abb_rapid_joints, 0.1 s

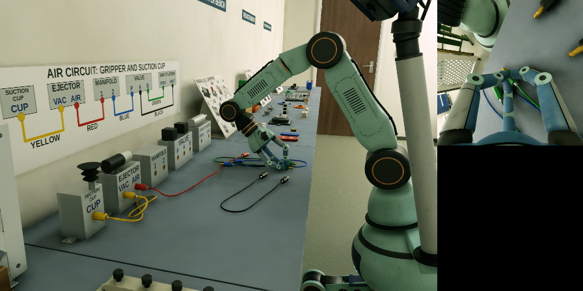R joints 7 12 104 -2 95 -5, 289 -49 15, -71 3 -70, 70 -2 -71, 8, tips 0 -11 143, 12 3 143, -13 2 144. Torso joints 21. Base. Camera 176 1053 371, 28 -92 -26, -96 -29 0
MoveAbsJ [7.5,11.5,104.5,-2.1,95.4,-5.2], vmax, fine, tool0;
g_MoveTo 7.9;
Set_thumb [0.0,-10.8,143.3];
Set_index [11.9,2.8,143.5];
Set_middle [-12.7,2.4,143.9];
Set_torso [20.6];
Set_base [0.0,0.0,0.0];

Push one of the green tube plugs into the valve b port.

MoveAbsJ [7.5,11.2,104.6,-2.0,95.3,-5.3], vmax, fine, tool0;
g_MoveTo 11.5;
Set_thumb [0.0,6.4,132.7];
Set_index [-15.2,-8.2,124.5];
Set_middle [15.3,-8.6,123.9];
